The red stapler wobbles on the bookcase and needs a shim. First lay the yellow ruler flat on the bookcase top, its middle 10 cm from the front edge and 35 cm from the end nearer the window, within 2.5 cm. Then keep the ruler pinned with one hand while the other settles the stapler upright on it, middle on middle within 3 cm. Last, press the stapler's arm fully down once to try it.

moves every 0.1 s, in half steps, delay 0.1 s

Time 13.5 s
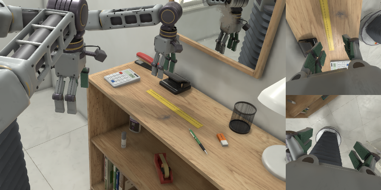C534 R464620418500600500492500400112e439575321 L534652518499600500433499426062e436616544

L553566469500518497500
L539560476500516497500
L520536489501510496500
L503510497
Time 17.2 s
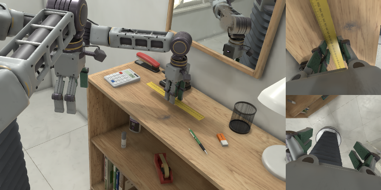C534 R464620417500600500492500400112e439575321 L545675511500600500423500436033e444621530

L466496505
L434496509
L413502515500500500500
L409510514
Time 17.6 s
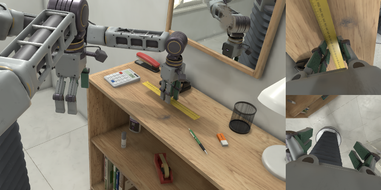C534 R464620418500600500492500400112e439575321 L536676513501600500423501436033e435624541

L428526510
L456542505e475508520
L482540500
L494526498
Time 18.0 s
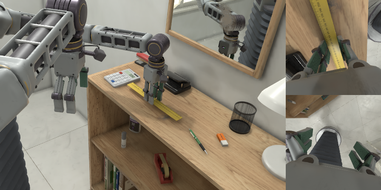C534 R464620418500600500492500400112e439575321 L523682515500600500424500436033e427626548

L496512499
hold
hold
hold
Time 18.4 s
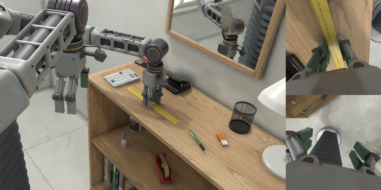C534 R464620417500600500492500400112e439575321 L523685515500600500424500436033e427627548

L497502500500500500511
hold
hold
hold
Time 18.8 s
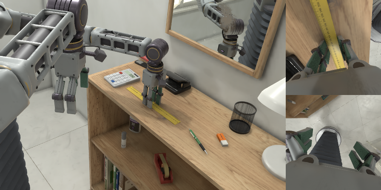C534 R464620418500600500492500400112e439575321 L523685515500600500424500436041e427627548

R498498499501500498483 L496498499
R515508516502496494500 L496474499
R540520537505490485467 L497442500500500500505
R557530554507484480500 L497416510501498498500
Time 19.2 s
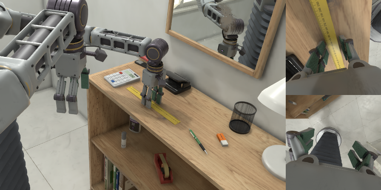C534 R466621419502600500493501400100e439575322 L523684515500600500424500436044e427626548

R566534562508482475480 L493406523503496497505
R567536566509482474500 L489412543503494497500
R569536567511482472474 L486426565503494497505
R570536566509482471500 L482450582503496497500
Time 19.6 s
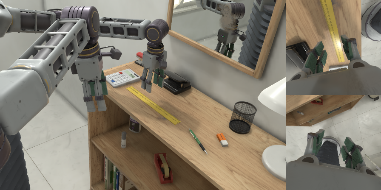C534 R480629433517598507507506400061e444578331 L522665521502600501425502433054e425620552

R572536567509482471474 L481470592503496497506
R572536567509482474500 L480488597503494500500
R572536567509482474474 L479494598504494498505
R570536566511482472500 L480496597503494497500e469478524
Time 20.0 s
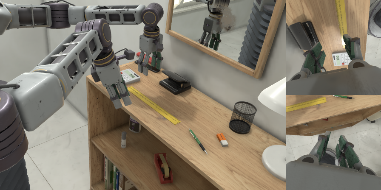C534 R498638450536592518524509403024e448585344 L518659543503600503429505430067e416614561

R569536564511480472482 L479494598503494497500
R570534566511480472500 L479494598505494497500
R569534567511482472500 L479494598505496497500
R569538567511482472500 L479496598503496497500
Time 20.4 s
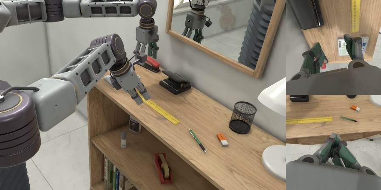C534 R512646463548583528537510408000e449590352 L515659563505600506431508428070e410611564

R570540566509482471500 L479498598503494497500
R566546562509482471500 L479502598504494498500
R561552558511480472500 L480502597505494497500
R556558551509480474500 L482504582
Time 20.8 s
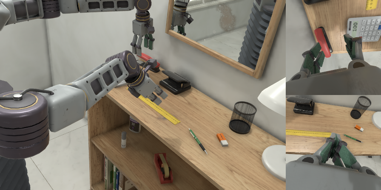C534 R528656478559570540551506414000e450599364 L511659585506600508434510425070e406608567

R550564543509484474500 L484504568
R541564535508486478500 L489502543501498498500
R532562527506490484500 L493498515
R518542516503494490500
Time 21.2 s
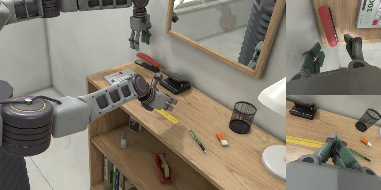C534 R540670489564557552563501422000e446611378 L508661601508599509436512424070e406608567

hold
L497496497
hold
R495498496
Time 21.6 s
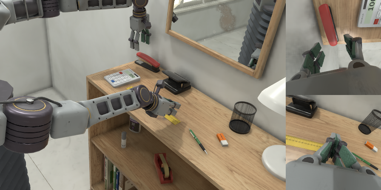C534 R543676491564553555565500424000e444615384 L508661601508599509436512424070e405608567

hold
R494502498 L498502496500500500497
R491518498501500498500 L506520490
R491532498 L515542486501500498494
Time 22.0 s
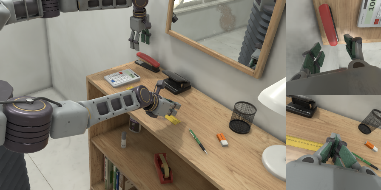C534 R543676491564553555565500424000e444616384 L508662601508599509436512424069e406608567

R493530496 L520562486
R494520495 L519570490
L514566493
R494508495 L507556498
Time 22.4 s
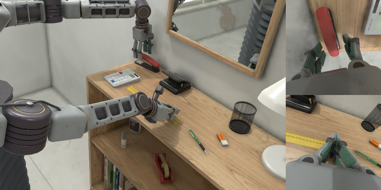C534 R542682491565552555565500424000e442619386 L512675599508599510436512424063e410613564

L502540501
L502526501
R493506496 L500512500
hold
